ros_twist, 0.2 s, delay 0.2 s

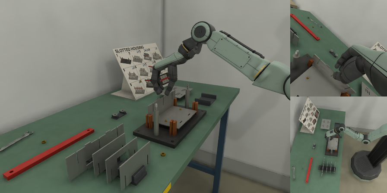R 632 -302 136, 7 -2 -100, 95 -30 7, 13, tips 20 40 149, 27 72 150, 6 72 150, -16 73 145. Base. Camera 623 490 390, 10 -94 -33, -100 -10 -2

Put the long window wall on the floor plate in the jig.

twist: {linear: {x: 0.008, y: 0.013, z: 0.001}, angular: {x: 0.00, y: 0.00, z: 0.00}}
gripper: {position: 0.014}
thumb: {thumb_x: 0.001, thumb_y: -0.007, thumb_z: 0.003}
index: {index_x: 0.000, index_y: 0.000, index_z: 0.000}
middle: {middle_x: 0.000, middle_y: 0.008, middle_z: 0.000}
ring: {ring_x: 0.000, ring_y: 0.005, ring_z: 0.000}
cmd_vel: {linear: {x: 0.000, y: 0.000}, angular: {z: 0.00}}
